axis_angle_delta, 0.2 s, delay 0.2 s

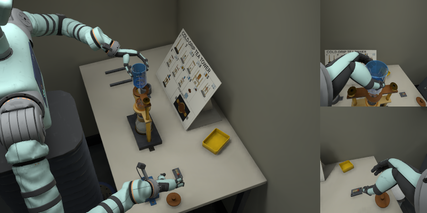R 419 -275 899, 42 64 -65, 84 -55 0, 46, tips 13 10 104, 18 68 105, 3 69 105. L 418 74 1136, 16 -74 -65, -98 -21 0, 51, tips 12 -8 104, 18 -70 105, 3 -71 105. Base. Camera 172 -863 2012, 22 63 -75, 94 -35 -1

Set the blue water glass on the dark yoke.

right position: 0.0 0.0 0.0; gripper: 4.6; thumb: 0.0 0.0 0.0; index: 0.0 0.0 0.0; middle: 0.0 0.0 0.0
left position: 0.1 -0.1 -0.9; rotation: 0.97 0.26 -0.01 0.7; gripper: 3.6; thumb: 0.3 -2.8 -0.5; index: -0.1 2.0 -0.3; middle: 0.0 1.1 -0.2
base: 0.0 0.0 0.0
